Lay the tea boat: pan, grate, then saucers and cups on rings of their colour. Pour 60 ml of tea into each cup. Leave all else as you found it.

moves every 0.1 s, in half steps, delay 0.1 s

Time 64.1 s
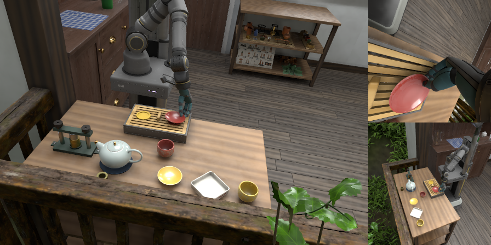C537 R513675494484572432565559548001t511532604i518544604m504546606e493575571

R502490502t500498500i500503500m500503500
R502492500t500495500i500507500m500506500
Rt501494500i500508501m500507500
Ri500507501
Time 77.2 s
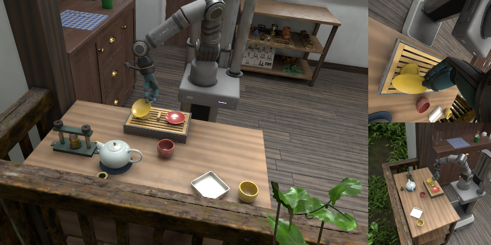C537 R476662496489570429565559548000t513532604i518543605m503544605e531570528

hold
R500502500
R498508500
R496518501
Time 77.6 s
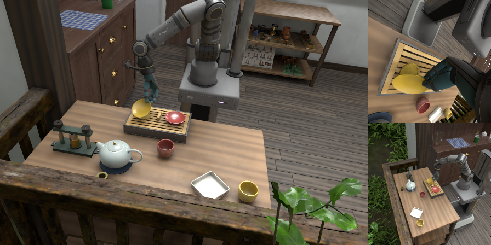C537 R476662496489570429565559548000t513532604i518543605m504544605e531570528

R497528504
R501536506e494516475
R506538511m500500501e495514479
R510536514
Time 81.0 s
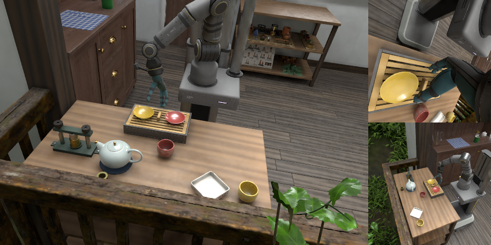C537 R484665501481573434569558544079t512494605i518586605m503585605e536566534

R506482473518540505500t499486492i500512492m500513492e549510483
R508484471518542505500t498492495i500510493m500508495e550516475
R506486471520542503500t500496497e547520470
R506490471518542503500
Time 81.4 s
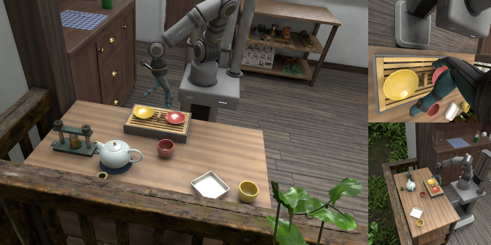C537 R484662497464579450577556532081t512477596i518600598m503602598e544567532

R504492472518540501500
R504494472518540499500
R504498472519540497500
R504500472519540497500
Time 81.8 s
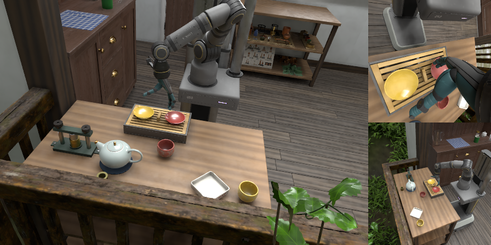C537 R485661493453583470583553517081t512476595i518603596m503603597e551572526

R502502472517540494500
R502502472517540494500
R502504472517542494500
R502504472517542492500
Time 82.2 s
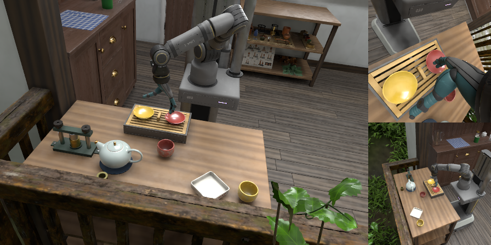C537 R486661488451587492587550502081t512476595i518603596m503603597e552579518

R502504472516542490500
R500504472516540490500
R500504474514540490500
R500504474514540488500
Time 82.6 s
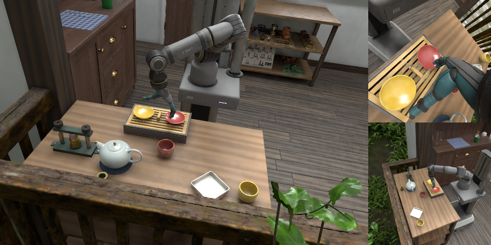C537 R486662484456589514587546484081t512476595i518603596m503603597e550585511

R500504474514540486500
R500506474512540486500
R500506474512540486500
R500506476510540485500
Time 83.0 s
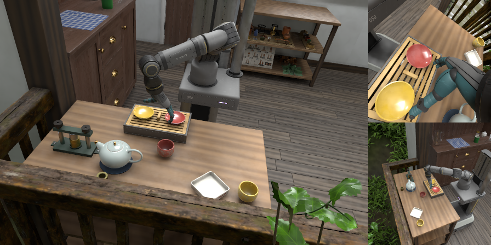C537 R487663480469590532584541466081t512476595i518603596m503603597e545590506

R500506476509540483500
R498504475507542483500
R498506475505542482500
R498504475503540482500
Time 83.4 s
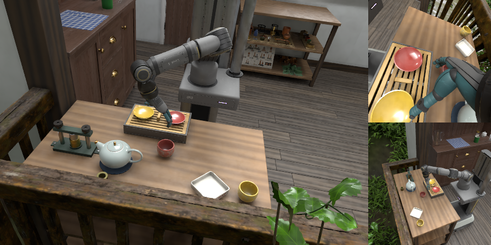C537 R487664476488589543577536447081t512476595i518603596m503603597e538595502

R499506478503540482500
R497504477503540480500
R497506477503540480500
R497506477501540480500
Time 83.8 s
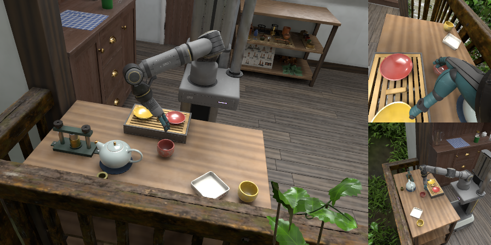C537 R488665471509589546565530430081t512476595i518603596m503603597e532597501

R499506480501542482500
R499506480501542482500
R499506480501542482500
R499506480499540482500
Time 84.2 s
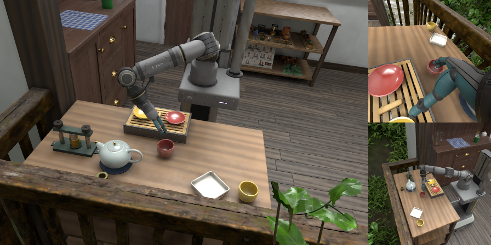C537 R488666467531586541548524415081t512476595i518603596m503603597e527599501

R499506480497540481500
R499506480494540483500
R499508480492542483500
R501508482490542484500e502494502
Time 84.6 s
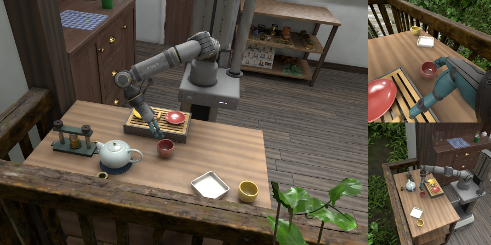C537 R489667463550582530527518406081t512476595i518603596m503603597e524599502

R501508482488540484500e504494503
R503508482488540484500e506492503
R503508482488540484500
R500508484488542484500
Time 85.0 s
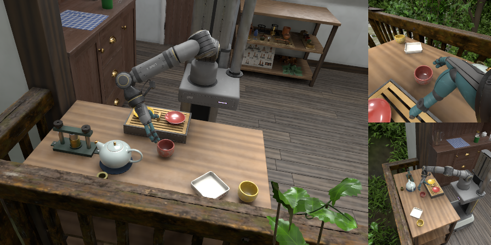C537 R489669459563577510504510401081t512476595i518603596m503603597e524598502

R501508482488540486500
R503508482488540486500
R503508482488538486500
R502508486490536486500
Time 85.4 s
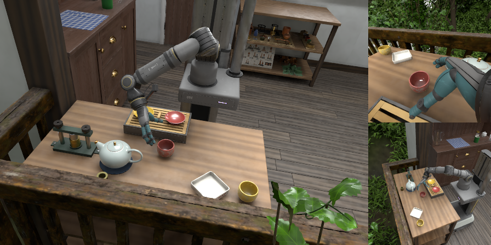C537 R490670455569571487479503402081t512476595i518603596m503603597e524596503

R502506488494528489500
R501504492495518493500
R503502496496510497500
R500500498
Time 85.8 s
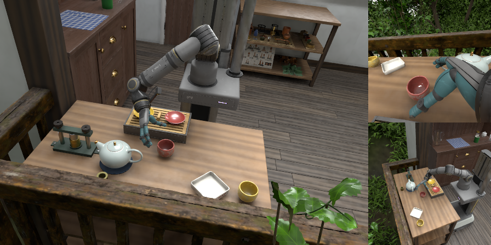C537 R490671452570565471461501408081t512476595i518603596m503603597e525594504

hold
hold
hold
R504506499t501501501i500496502m500497502
R511514496t501503503i500494504m500495504
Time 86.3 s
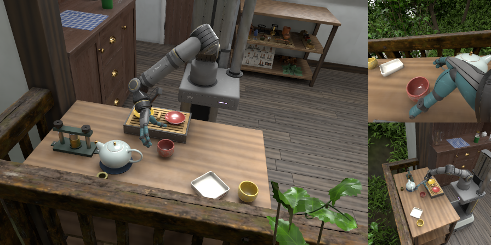C537 R490671452570564469459500409081t512476595i518603596m503603597e526594504

R520530491t500504503e510518489
R528540486i500496503m500495503e512524486
R533546485t500503501i500495503m500494503
R533544485t500502501i500495503m500494503
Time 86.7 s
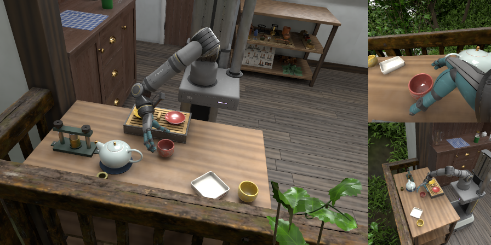C537 R494676450570564469459500409081t513480598i518597600m503597601e527596502

R524534489t500503502i500495503m500495503
R517524492t500503502i500495503m500495502
R509512495t500503502i500494503m500495502
Rt500504502i500494502m500495501
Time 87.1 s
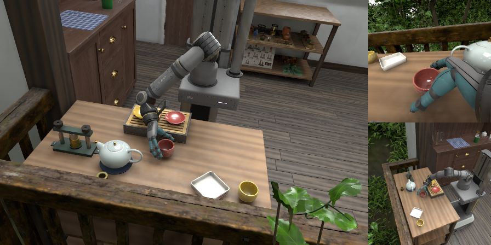C537 R499682448570564469459500409081t513483600i518591604m503590605e528599501

Rt500506503i500495501m500495500
Rt500506503i500496501m500496500
Rt500506502i500494500m500495500
Rt500505502m500495500
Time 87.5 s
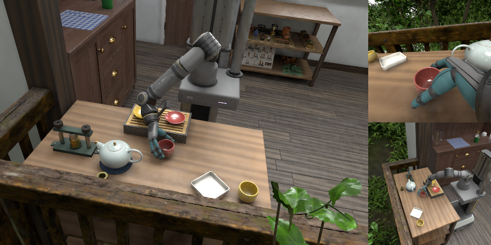C537 R499683448570564469459500409081t512489603i517584605m503584605e528600501

Rt500504501i500496500m500495500
Rt500507501i500496500m500495500
Rt500505500i500495500m500495500
Rt500504500m500495500
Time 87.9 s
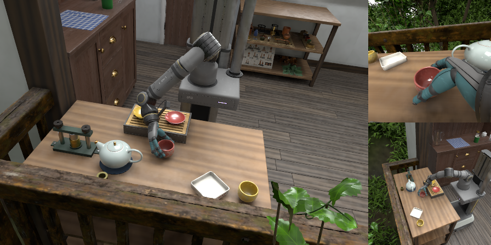C537 R499683448570564469459500409069t513496605i517578605m503578605e528600501

Rt500503500i500495500m500495500
Rt500504500i500495500m500495500
Rt500499500i501500500m500498500
Rt500504501i500498500
Rt500510501i500495500m500498499
Rt501515501i500492500m500497499
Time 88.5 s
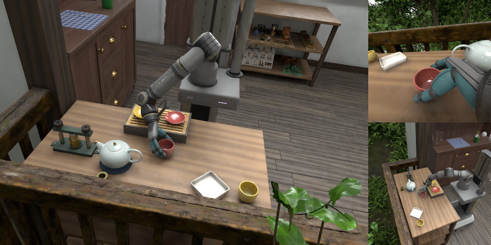C537 R499683448570564469459500409064t513497605i518574605m503573605e528600501

Rt500513501m500496500
R500498500i499491500m500494500
R500492500
R500484502
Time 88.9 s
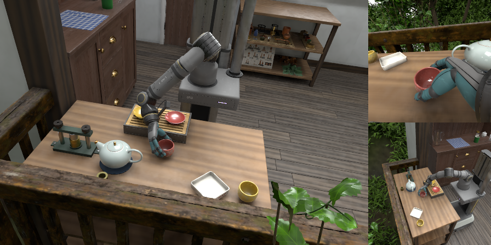C537 R499683448570564469459500409060t513501605i518573605m503574605e528600501

R499468504
R501454510500498500500
R504446527500494500500
R509444548500490498500e513458522
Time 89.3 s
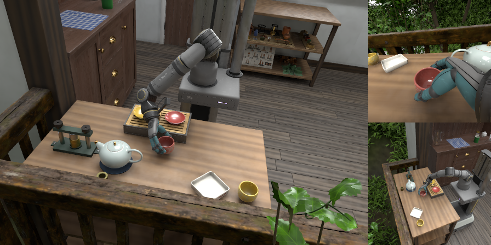C537 R499678449570564469460500409060t513500605i517573605m503573605e529596502

R512442570500486498500e512454528
R514440585500482500500e510452532
R514440595500480500500e507450537
R518446600500480500500
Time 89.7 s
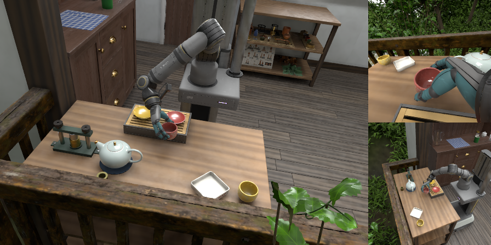C537 R501668460572564474466500406060t513500605i517573605m503573605e531588507

R518460598500480498500
R517476593500480498500
R512494581502482498500
R509506564502486500500
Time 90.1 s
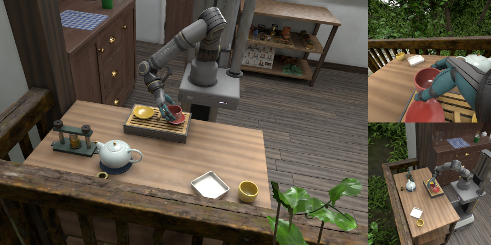C537 R505660477575564482478499403060t513500605i517573605m503573605e532580513

R506512543
R504512527500494500500
Re497510492
hold
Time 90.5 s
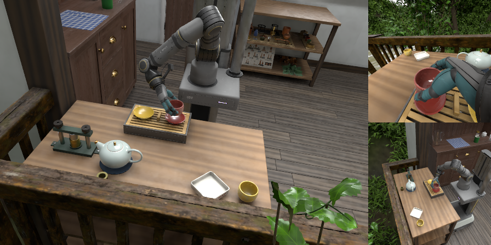C537 R506661487576564487484500401060t513500605i517573605m503573605e530580514

hold
hold
R500508500
R500518500500500502500
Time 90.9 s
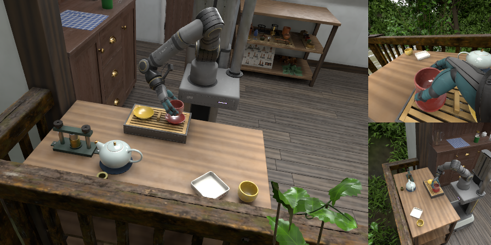C537 R506662487576564488485500401060t513500605i517573605m503573605e530581513

R502528498
R502532498498500502500
R502528498498500502500
R500522500
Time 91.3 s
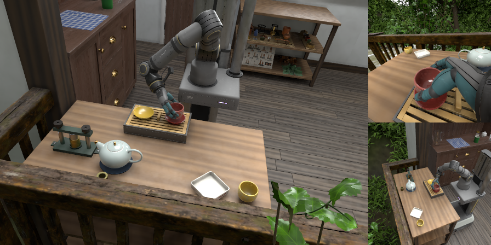C537 R507666487575565488485499401060t513500605i517573605m503573605e529583511

R500512500
hold
hold
hold
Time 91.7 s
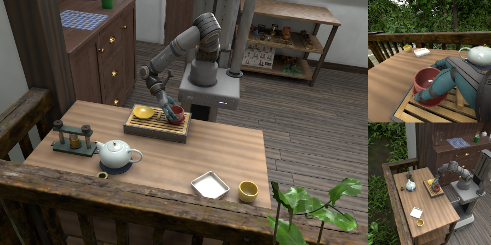C537 R507669487575565487485498401061t513500605i518573605m503573605e527585510

Rt500506501i500496500m501498500
Rt501500500i500499500m500499500
Rt500499500i500501500m500501500
Rt500499500i500502500m500502500
Rt500498500i500502500m500503500
Rt500498500i500503500m500503500
Rt500491498i500512500m500512500
Ri500509500
Ri500507499
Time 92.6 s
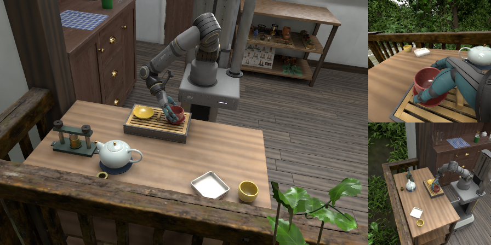C537 R507669487575565487485498401073t513495604i518580606m503580606e527585510

Rt500499500
Rt500501501
Rt500502501
hold
hold
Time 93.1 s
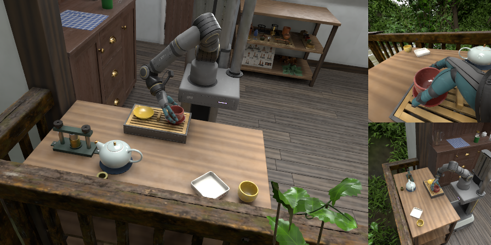C537 R507669487575565487485498401081t513490603i518586605m503587606e527585510

R494494499t500497499i500506498m500504499
R488484500t500491495i500511494m500510495
R477468503502500498500t502486492i500515491m500514492
R473456502t499488493i500514491m500512493
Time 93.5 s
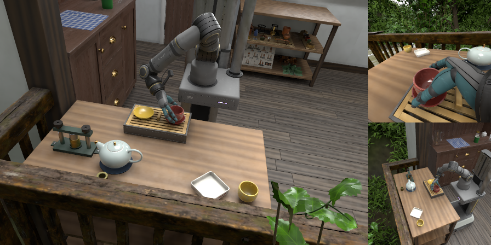C537 R506668487575565487485499401081t513488603i518590604m503592604e527585510

R479450489502506498500t499493496i500508494
R494454471500512498500t499497498i500503497e525474522
R522470445500522498500e545472523
R549490426500528498500e561472525
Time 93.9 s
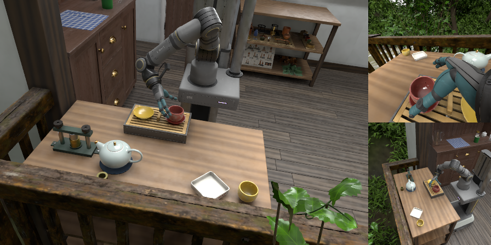C537 R503660486575565486482500402081t512476596i518603596m503603597e529580514

R570504411500534500500
R576510406500536500500
R579510404500538500500
R583512405498538500500
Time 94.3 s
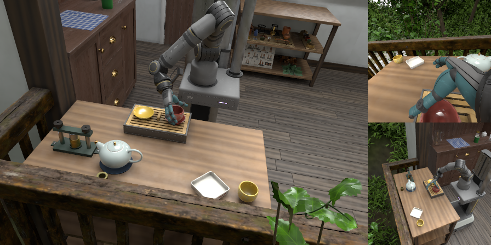C537 R513659470571564472463500407081t513476595i518602595m503603597e540575519

R585514405498538500500e563494527
R586518408500538500500e568504518
R588518408500538500500e573514513
R590518410500538500500e578524507
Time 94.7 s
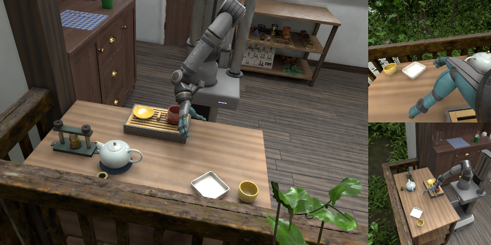C537 R527662453563564456443500418081t513476595i518602595m503603597e551574524

R590520410500538500500e584536504
R590520408500538500500e591550501
R590520408500538502500e599566502
R590520408500538502500e603584503
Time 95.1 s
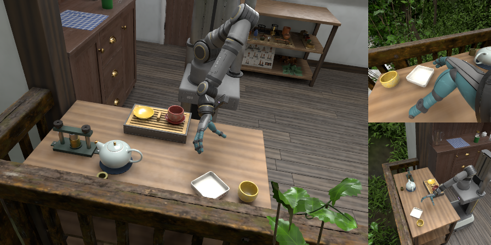C537 R542665436551564443425501434081t513476595i518602595m503603597e566579525

R588520412498536500500e602600505
R583518417498534500500
R573516428498530500500
R561512442500524500500
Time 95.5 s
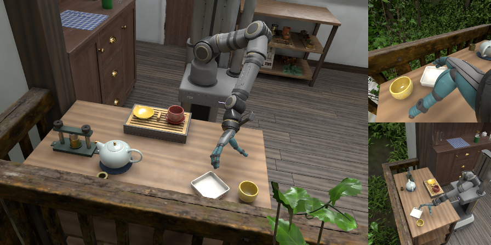C537 R557669419537564433412501452081t513476595i518602595m503603597e583595525

R542510460500516500500
R526506475500510500500
R510502487
R503500494
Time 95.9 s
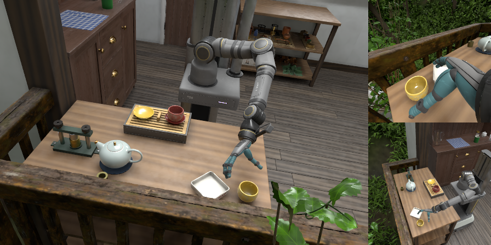C537 R566671411529564429407501463081t513476595i518602595m503603597e590610525

hold
hold
hold
R499506496t500505503i500497503m501494504
R501514490
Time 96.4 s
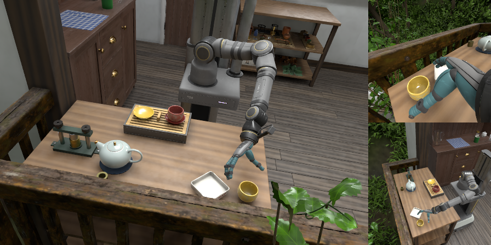C537 R567671410528564429407500464081t513476595i518602595m503603597e591611525

R505528479i500496503m500494503
R511538469i500493504m500494503
R511544463t500501501i500493504m500495503
R511544467t500502501i500494503m500496503
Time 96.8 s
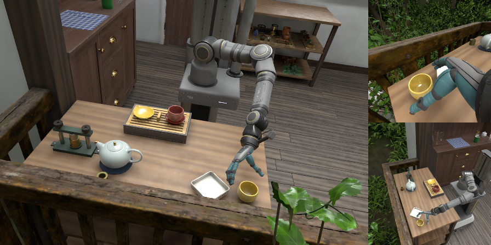C537 R568675407528564429407500464081t513481598i518598599m503596601e590616523

R510534475t500503501i500495503m500495502
R507524483t500503502i500496503m500495502
Rt500503502i500495502m500495501
R499504496t500503502i500494502m500496501
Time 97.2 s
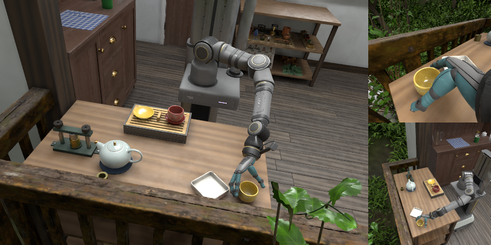C537 R570682402528564429407500464081t513484600i518591603m504590605e588624519

Rt500506503i500494501m500495500
Ri500497500m500495500
Rt500506502i500503499m500495500
Rt500505502i500507498m500495500
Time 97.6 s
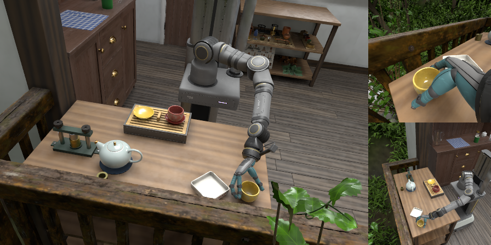C537 R570683401528564429407500464081t512488603i517581607m504584605e588625518

Ri500507498m500495500
Rt500506501m500495500
Rm500495500
Rt500505500m500495500
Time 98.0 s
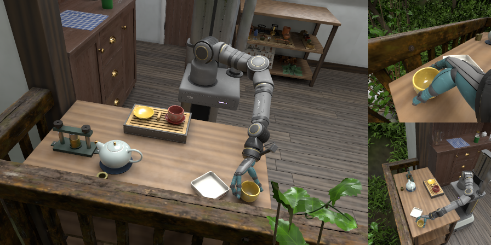C537 R570683401528564429407500464075t513494605i517585605m504578605e588625518

Rt500503500m500495500
Rt500503500m500495500
Ri500499501m500499500
Rt500508501i500496501m500498500
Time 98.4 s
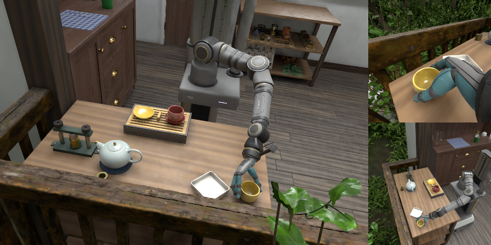C537 R570683401528564429407500464069t513498605i517586605m504574605e588625518

Rt500512502i500493502m500497500
Rt500511501
Rt500510500i500495501m500493499
R498498500m500492499
